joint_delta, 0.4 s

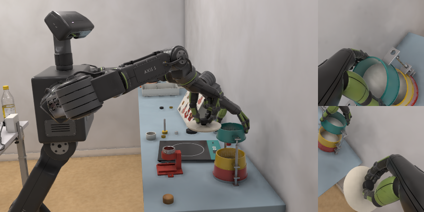R joints 131 67 -112 105 97 -66 18, 491 -302 350, 1 -1 -100, 94 34 1, 17, tips 16 31 124, 24 62 125, 6 63 125, -10 43 56, -22 42 50. L joints 94 8 -96 58 -106 57 -143, 660 -13 206, 1 3 -100, -94 33 0, 96, tips 15 12 123, 21 -109 122, 4 -109 124, -12 -106 122, -28 -100 104. Torso joints 458. Base. Camera 289 -1299 664, 6 96 -26, 100 -7 -3

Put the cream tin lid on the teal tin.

R500500500500500499500485t501520493i498492497m500489495r500500500l501499501 L484500491503486484511494t498457503i499520505m501520501r501511502 B500500500
